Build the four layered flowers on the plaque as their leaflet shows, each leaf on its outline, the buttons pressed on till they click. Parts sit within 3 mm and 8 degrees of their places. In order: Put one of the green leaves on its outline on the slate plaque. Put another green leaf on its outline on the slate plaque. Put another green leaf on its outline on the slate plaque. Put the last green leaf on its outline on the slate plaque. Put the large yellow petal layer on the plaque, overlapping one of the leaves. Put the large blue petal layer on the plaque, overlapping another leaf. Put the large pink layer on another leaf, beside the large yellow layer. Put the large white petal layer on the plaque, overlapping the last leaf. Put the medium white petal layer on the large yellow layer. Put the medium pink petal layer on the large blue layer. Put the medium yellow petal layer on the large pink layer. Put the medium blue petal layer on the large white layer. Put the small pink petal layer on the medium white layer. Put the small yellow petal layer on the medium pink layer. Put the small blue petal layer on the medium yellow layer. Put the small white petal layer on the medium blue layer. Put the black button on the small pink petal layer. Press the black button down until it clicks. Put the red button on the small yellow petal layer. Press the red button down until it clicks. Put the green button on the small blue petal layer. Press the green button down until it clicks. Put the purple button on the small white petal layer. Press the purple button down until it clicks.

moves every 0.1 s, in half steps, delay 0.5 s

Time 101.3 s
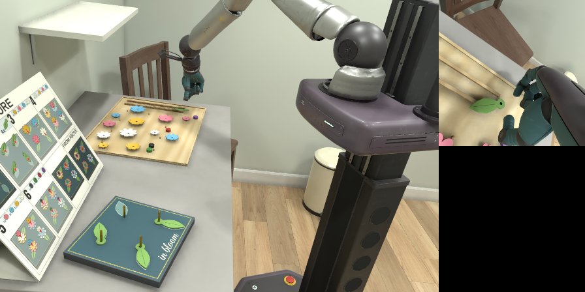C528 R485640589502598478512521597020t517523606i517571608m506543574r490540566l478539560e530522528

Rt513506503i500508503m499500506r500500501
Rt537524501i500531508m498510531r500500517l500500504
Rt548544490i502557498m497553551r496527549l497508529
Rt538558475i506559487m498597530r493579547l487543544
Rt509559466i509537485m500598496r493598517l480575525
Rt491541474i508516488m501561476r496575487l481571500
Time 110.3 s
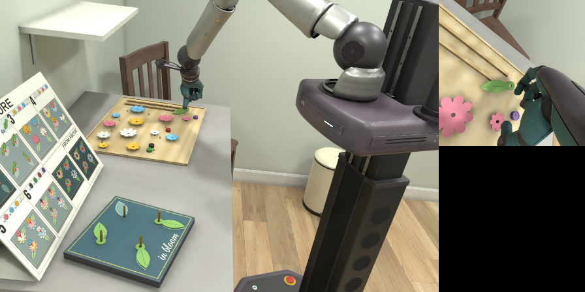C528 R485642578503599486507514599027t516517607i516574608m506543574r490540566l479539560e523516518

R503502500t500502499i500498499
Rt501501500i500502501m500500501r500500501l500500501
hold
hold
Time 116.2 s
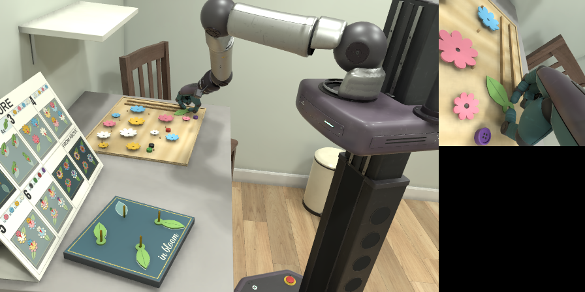C528 R485650588497597526412485545002t518533605i519556606m506544572r490540564l478539557e506545500

Rt500504500
Rt500493500i499511500
Rt499484500i498520500
Rt499487499i498518500
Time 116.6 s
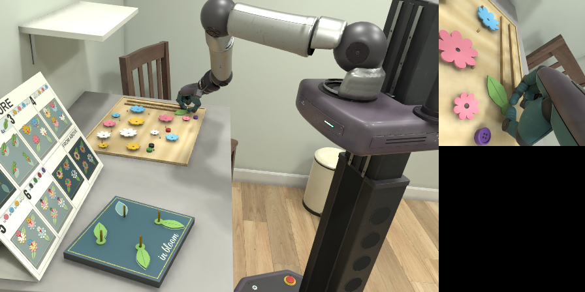C528 R485650588497597526412485545000t518537607i519553608m506543574r490540566l478539559e506545500

Rt499490501
Rt500496500
hold
hold
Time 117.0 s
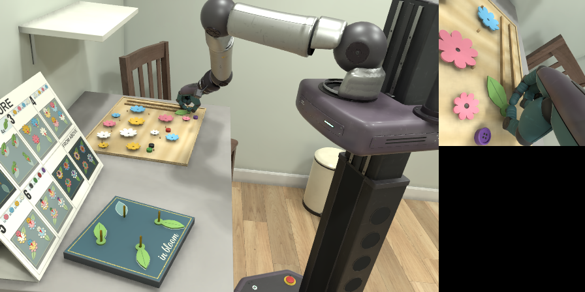C528 R485650588497597526412485545011t517529606i518566608m506544574r490540566l478539559e506545500

hold
R502494499
R502488499
R502480499
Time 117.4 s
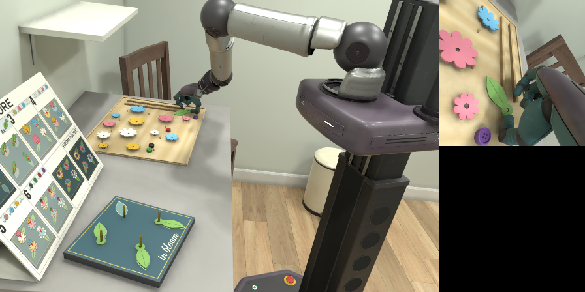C528 R485650588497597526412485545020t517523606i517572608m506544574r490540566l478539559e506545500

R503470498
R503462498
R503466498
R502474499
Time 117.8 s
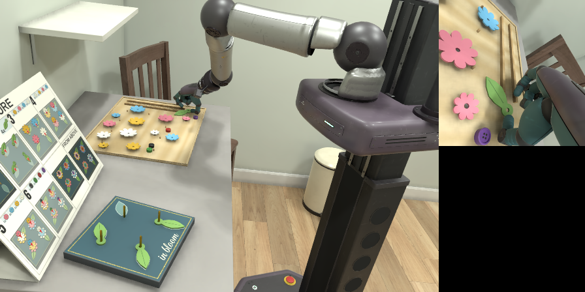C528 R485649588497597526412485545020t517523606i517572608m506544574r490540566l478539559e506544500

R503484500
hold
hold
R503496498
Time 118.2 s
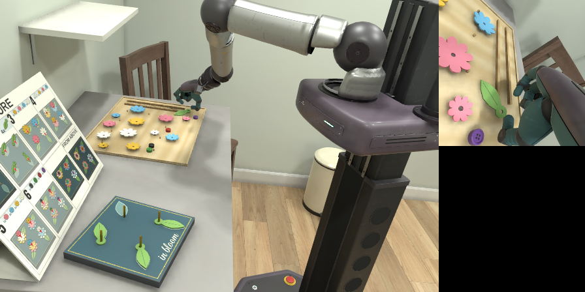C528 R485644588497596526412485545020t517523606i517572608m506544574r490540566l478539559e505540499

hold
hold
hold
R506504495501496504500
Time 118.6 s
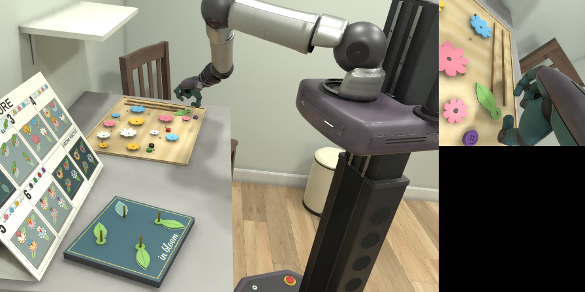C528 R485643588497597526412485545020t517523606i517572608m506544574r490540566l478539559e505539499

R510508493502490509500
R513518490503488510500
R513526490503488510500
R510532493
R506534495
R503528498500498503500
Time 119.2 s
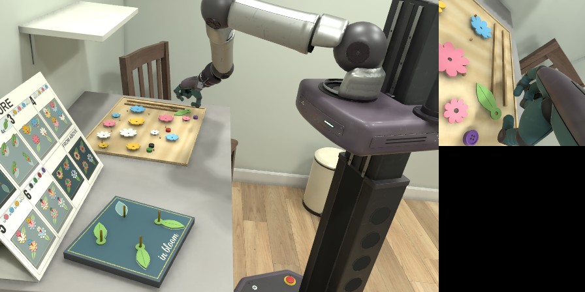C528 R486644588494596526411483543020t517523606i517572608m506544574r490540566l478539559e505540499

R503520498
R503510498
hold
hold
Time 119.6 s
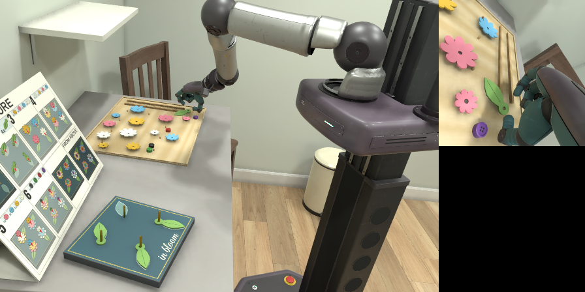C528 R487648587490596527410480539020t517523606i517572608m506544574r490540566l478539559e506545501

Rt500505500i500495500
hold
Ri500495500
Ri500495500
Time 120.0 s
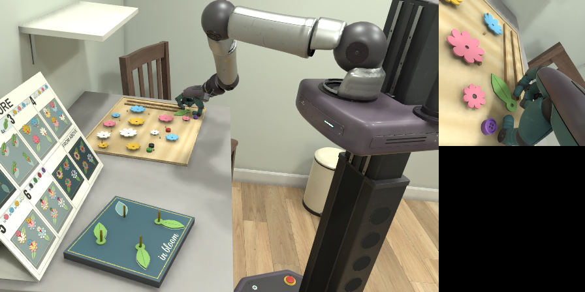C528 R487651587489596527410479539020t517523606i517572608m506544574r490540566l478539559e506547502

Rt500501500i500495500
Rt501501500i501495500
Rt501503500i501495500
Rt500504500i500495500
Rt500504500i501495500
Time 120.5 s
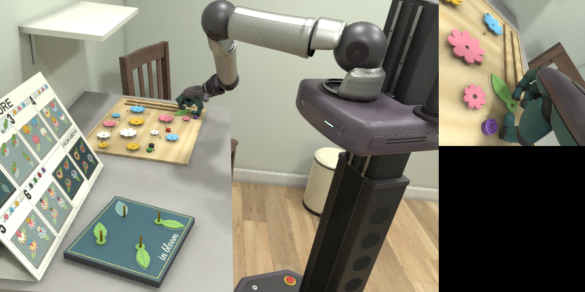C528 R487651587489596527410479539012t517527606i517566608m506544574r490540566l478539559e506547502

Rt499500500i500499500
Rt500502498i500497498m500500499r500500499
Rt501505497i501495497m500500497r500500497l501500498
Rt501508496i501493496
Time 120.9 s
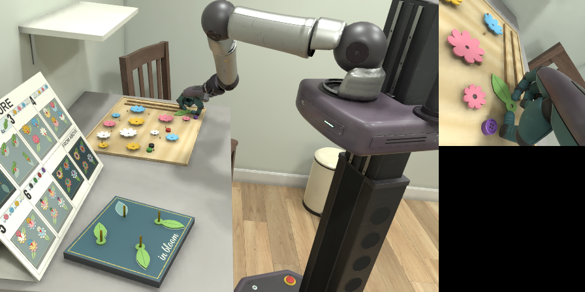C528 R487651587489596527410479539008t518529606i518560608m506544574r490540566l478539559e506547502

R502500499m500500497r500500497l501501497
Rt501508496i502491496m500500497r500500497
Rm500500497l501500498
Rm500500497r500500497l500500498
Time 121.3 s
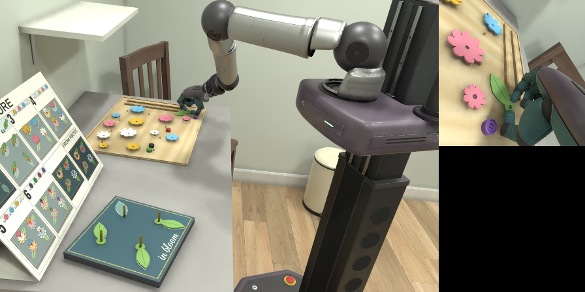C528 R487651587489596527410479539006t517530607i518559608m506544574r490540565l478539559e506547502

hold
Rm500500497r500500497l500500498
hold
Rm500500497r500501498l500501498
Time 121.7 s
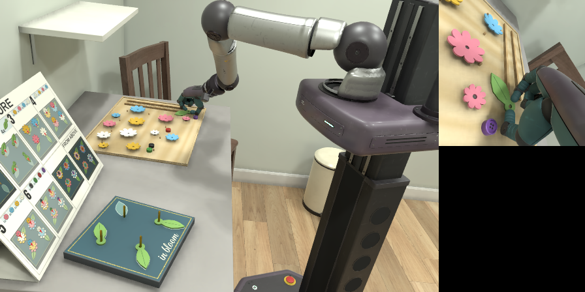C528 R487651587489596527410479539006t517531607i519559608m506544570r490540562l479540556e506547502

Rt501506497i501493496
Rt500502499i500497499m500500501r500500501l500500501
Rt500499500i500501500
Rt500496500i500503500
Rt500494500i500506500
